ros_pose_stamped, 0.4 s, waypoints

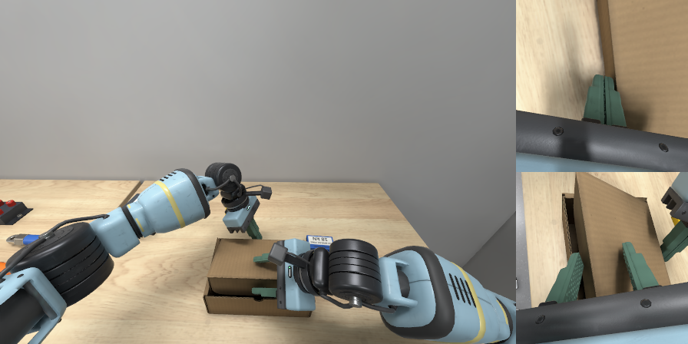R 429 -5 123, 35 66 -67, 90 -4 44, 49. L 569 1 72, -15 -40 -91, -94 35 0, 0. Base. Camera 184 0 550, 83 0 -55, 0 -100 0
right_pose: {position: {x: 0.4289, y: -0.0048, z: 0.1234}, orientation: {x: -0.602, y: -0.686, z: -0.398, w: 0.092}}
right_gripper: {position: 0.0489}
left_pose: {position: {x: 0.5685, y: 0.0007, z: 0.0715}, orientation: {x: 0.554, y: -0.804, z: 0.125, w: 0.177}}
left_gripper: {position: 0.0000}
base: {forward: 0.0000, left: 0.0000, turn_left: 0.000}

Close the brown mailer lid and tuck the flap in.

right_pose: {position: {x: 0.4297, y: -0.0057, z: 0.1179}, orientation: {x: -0.617, y: -0.681, z: -0.379, w: 0.109}}
right_gripper: {position: 0.0475}
left_pose: {position: {x: 0.5682, y: 0.0007, z: 0.0715}, orientation: {x: 0.554, y: -0.804, z: 0.124, w: 0.178}}
left_gripper: {position: 0.0052}
base: {forward: 0.0001, left: 0.0001, turn_left: 0.000}
